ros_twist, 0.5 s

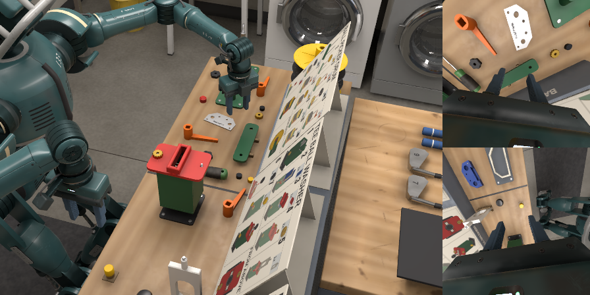R 379 -308 300, 1 0 -100, -100 1 -1, 50. L 522 331 119, 0 0 -100, 71 71 0, 46. Base. Camera 823 -865 1137, -20 69 -69, 96 29 1

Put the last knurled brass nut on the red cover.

right_twist: {linear: {x: 0.000, y: 0.000, z: 0.000}, angular: {x: 0.00, y: 0.00, z: 0.00}}
right_gripper: {position: 0.050}
left_twist: {linear: {x: 0.050, y: 0.134, z: -0.058}, angular: {x: 0.00, y: 0.00, z: 1.74}}
left_gripper: {position: 0.046}
cmd_vel: {linear: {x: 0.000, y: 0.000}, angular: {z: 0.000}}
